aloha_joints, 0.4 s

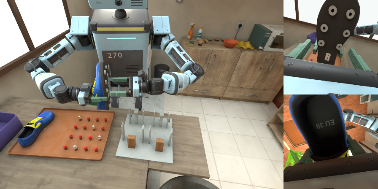R joints 68 51 -69 104 159 -42 88, 441 -75 293, 0 100 -1, -100 0 0, 80. L joints 69 36 -65 105 140 -32 -74, 440 -32 331, -1 -100 1, -100 1 -3, 106. Torso joints 495. Base. Camera 1061 60 768, -78 6 -62, 6 100 1
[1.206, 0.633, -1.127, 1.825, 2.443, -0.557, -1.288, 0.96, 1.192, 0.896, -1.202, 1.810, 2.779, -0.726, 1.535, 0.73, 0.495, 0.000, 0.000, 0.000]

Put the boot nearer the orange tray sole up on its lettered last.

[1.240, 0.540, -1.171, 1.793, 2.376, -0.493, -1.241, 0.96, 1.192, 0.896, -1.202, 1.810, 2.779, -0.725, 1.536, 0.64, 0.495, 0.000, 0.000, 0.000]
